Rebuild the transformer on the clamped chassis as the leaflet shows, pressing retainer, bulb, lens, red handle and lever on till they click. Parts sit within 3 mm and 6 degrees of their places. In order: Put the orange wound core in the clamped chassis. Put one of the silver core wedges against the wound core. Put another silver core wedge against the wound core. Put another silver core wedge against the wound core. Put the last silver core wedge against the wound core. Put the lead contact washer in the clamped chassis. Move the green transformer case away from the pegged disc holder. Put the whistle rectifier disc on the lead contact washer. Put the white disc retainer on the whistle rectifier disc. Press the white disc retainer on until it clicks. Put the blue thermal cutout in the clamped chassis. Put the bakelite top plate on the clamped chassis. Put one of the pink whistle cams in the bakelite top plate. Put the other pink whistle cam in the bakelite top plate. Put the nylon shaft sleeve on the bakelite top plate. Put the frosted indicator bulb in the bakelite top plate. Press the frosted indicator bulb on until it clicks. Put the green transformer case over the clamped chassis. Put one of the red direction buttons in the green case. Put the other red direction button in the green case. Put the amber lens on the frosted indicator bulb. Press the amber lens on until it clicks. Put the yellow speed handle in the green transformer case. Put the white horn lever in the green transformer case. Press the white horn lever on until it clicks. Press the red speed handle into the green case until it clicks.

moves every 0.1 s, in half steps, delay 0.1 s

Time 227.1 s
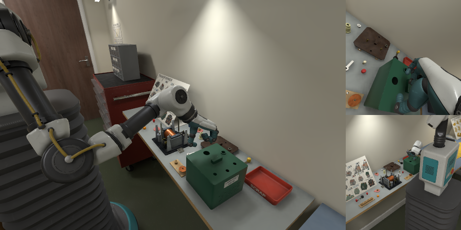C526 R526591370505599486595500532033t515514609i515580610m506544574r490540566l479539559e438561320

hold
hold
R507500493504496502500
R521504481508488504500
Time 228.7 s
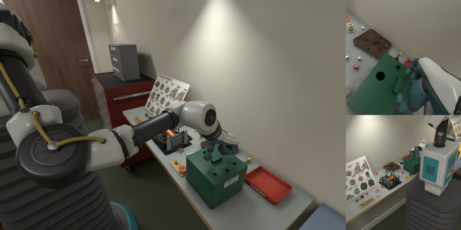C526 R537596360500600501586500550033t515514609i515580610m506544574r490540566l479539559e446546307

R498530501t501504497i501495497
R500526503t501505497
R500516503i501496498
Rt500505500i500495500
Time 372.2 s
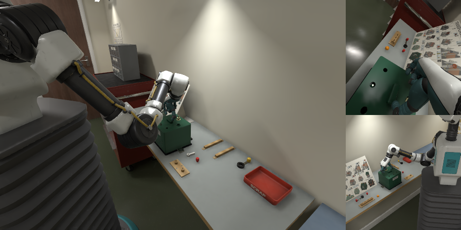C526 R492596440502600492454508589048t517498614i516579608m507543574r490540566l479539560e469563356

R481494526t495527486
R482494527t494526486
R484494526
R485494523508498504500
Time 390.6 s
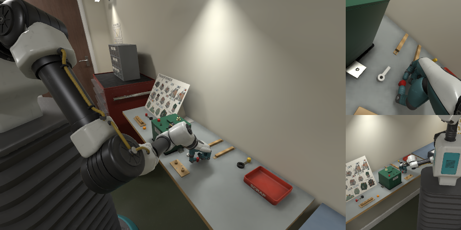C526 R525629393500600500585500552007t518531606i518561608m506544574r490540566l479539560e467556313

Rt500498500i500499499
Rt500502498i501497497m500500499r500500499l500500499
Rt500506497i501494496m500500497r500500497l500500497
Rt500509496i501492496l501500497
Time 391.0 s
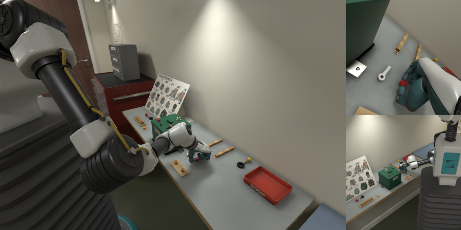C526 R525630392500600500585500552006t518530606i519558608m507544574r490540566l479539559e467556313

Rt500507497m500500497r500500497l501501497
Rt501508496i502490495m500500497r500500497l501501498
R498490501m500500497r500500497l500500498
R498484501m500500497r500500497l500500498
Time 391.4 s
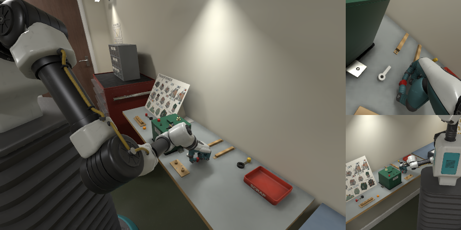C526 R525630392500600500585500552004t518533606i518559608m507544569r490540561l479540555e467556312

R500478503
R500480503m500500497r500501497l500501498
R498486501
R498494501m500500497l500501498
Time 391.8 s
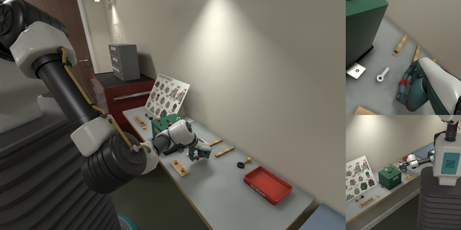C526 R525626393500600500585500552003t518533606i518559608m507544566r490541558l479540553e469553311

Rm500501498r500501499
hold
hold
R492484506t500507496r499501499l500501500
R482468513
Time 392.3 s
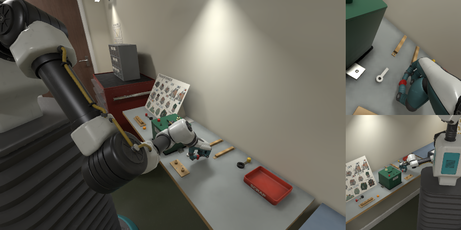C526 R525626392500600500585500552004t518533606i518559608m507545563r490542557l478541551e469553311

R469446522502500499500
R459428529
R451414535
R448410537499500498500
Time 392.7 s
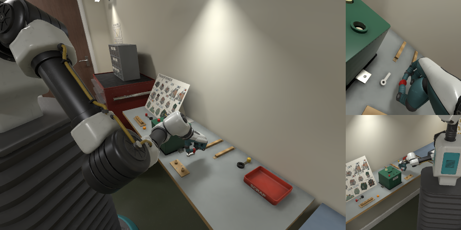C526 R519615397501600501585499552004t518533606i518559608m507545563r490542556l478542551e473549308

R448410537
R446414538
R441432544500500500500
R433456547
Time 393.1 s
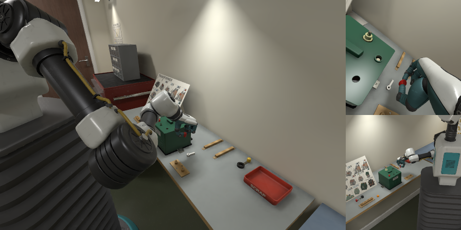C526 R509597404502600501585498552004t518533606i518559608m507545563r490542556l478542551e472552312

R430484550
R432506549499500498500
R442516543
R455512534500500497500
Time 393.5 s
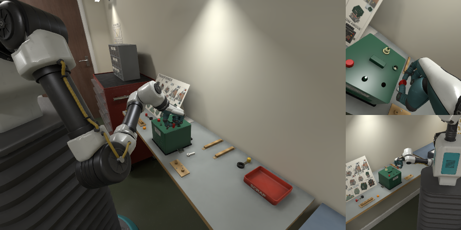C526 R495595413502600501586498552004t518533606i518559608m507545563r490542556l478542551e446572329

R474508519
hold
hold
hold
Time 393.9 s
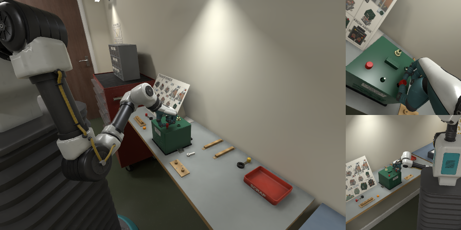C526 R491597417503600501586497552004t518533606i518559608m507545563r490542556l478542551e439575333

hold
R497498502
R497502502499500498500
R497508502
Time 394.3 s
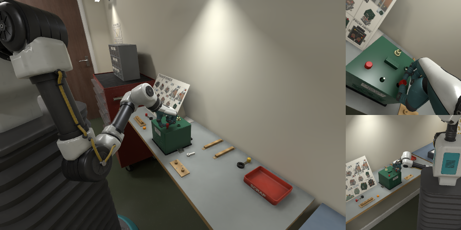C526 R491597416503600501586497552004t518533606i518559608m507545563r490542556l478542551e439575333

R497510502499500498500
R498510501
R498510501
R498510501
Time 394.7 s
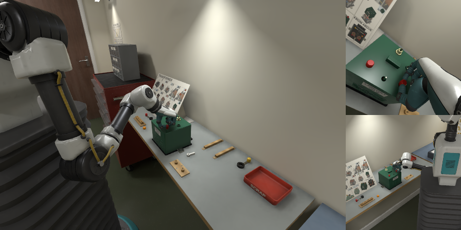C526 R491599416504600500586497552004t518533606i518559608m507545563r490542556l478542551e437575333

R498510501
R498506501
hold
R498498501
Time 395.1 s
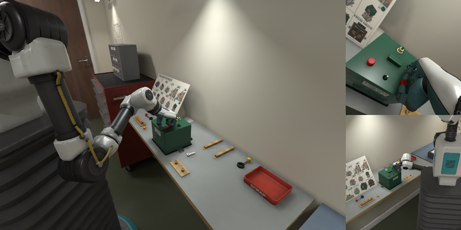C526 R491601416504600500586496552004t518533606i518559608m507545563r490542556l478542551e437575333

hold
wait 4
R497496502t499504498i501493497
R498494504t500501500i500499500
Rt500498500i500502500
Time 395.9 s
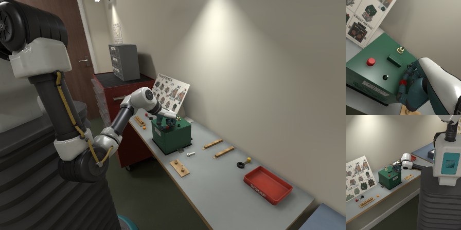C526 R491601417504600500586497552004t518533606i518559609m507545563r490542556l478542551e437575333

R498494501t501496500i500504500
R498490501t500495501i500504499
R498482501500498500500t500497500i500504500m500500501r500500501
R499462506500490500500t499500500i499503500m500499505r500498503l500500503
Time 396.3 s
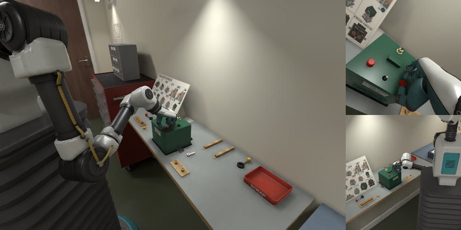C526 R491599417504600500585497552012t518528607i518564608m507545563r490542556l478542551e437575333

R495446511500480500500m500500506r500498506l501498505
R487442524500464500500m500500506r500499504l501498506
R476448539498450501500t500495500i500504499m500500505
R462466554498442501500m500499504r500500502
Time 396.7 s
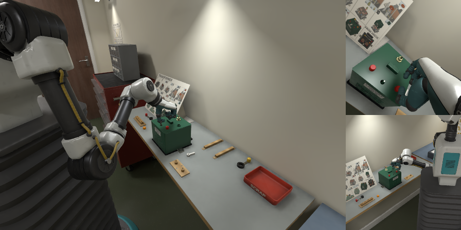C526 R489589421504600501571497570013t517528607i517567608m507544571r490540562l478540557e445574335

R450484565501440502500t500497500m500499503l500500501
R442496571501438502500r500500502l500500501
R442500573500436500500r500500502
R442502573498438501500r500500502
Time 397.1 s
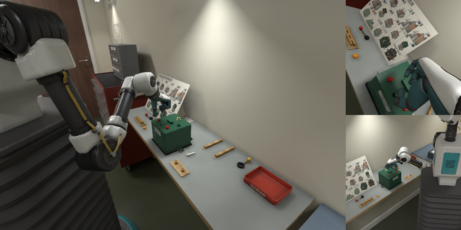C526 R480587432503600502540497591017t518525607i517569607m507543574r490540564l478540558e443575342

R441504572500438503500r500500502l501499501
R444512569500438503500
R446522565500438500500
R452540561500438500500
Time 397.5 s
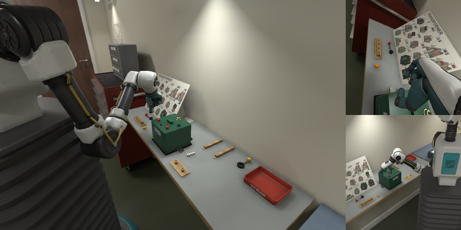C526 R468589447501600501498499600017t518525607i517569607m507543574r490540566l479539560e439575357

R457558553500438500500
R463570548500438500500
R464576545500438500500
R464578545500438500500
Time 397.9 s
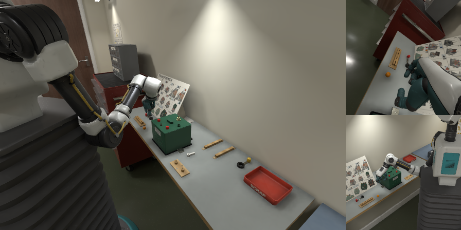C526 R459604459500600501450499587017t518525607i517569607m507543574r490540566l479539560e437573371

R464578545500440500500
R465574544500440500500
R467568540500444500500
R473552531500456500500
